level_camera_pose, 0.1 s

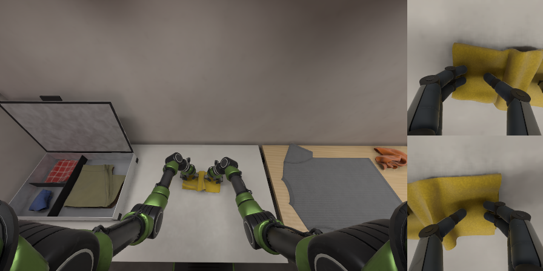R 66 975 385, 0 100 -1, 100 0 -8, 30, tips 0 -24 145, 12 23 146, -12 23 146. L -93 974 403, 0 100 0, 100 0 -7, 30, tips 0 24 146, 12 -23 146, -12 -23 146. Base. Head 0 52. Camera 1003, 0 79 62, 100 0 0
R516744346500600499600500492030t500500500i500500500m500500500 L477743351500600500600500493030t500500500i500500500m500500500 B500500500 E500500

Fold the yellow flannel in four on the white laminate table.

R516745346500600500600500491030 L477745351500600500600500492030t500501499
